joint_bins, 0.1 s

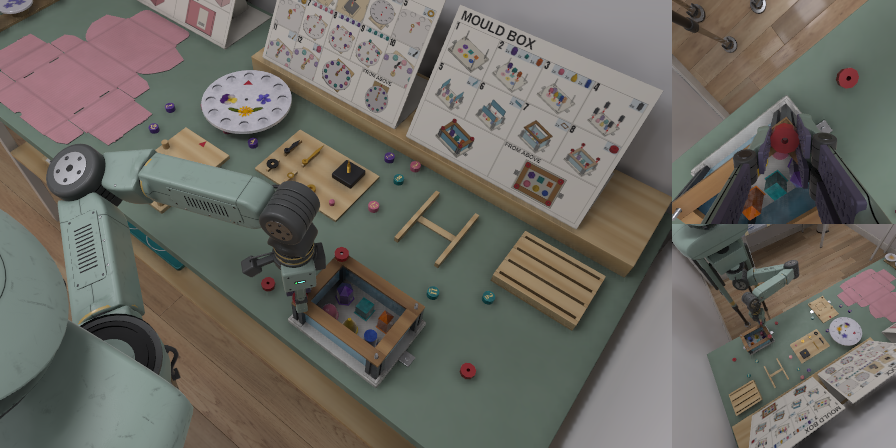R joints -55 96 71 138 72 98 144, 522 -78 99, 0 0 -100, 75 66 0, 25. Torso joints 618. Base. Camera 133 -368 987, 51 28 -81, 48 -88 0

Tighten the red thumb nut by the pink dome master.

129 126 127 128 129 130 145 74 128 128 128 128
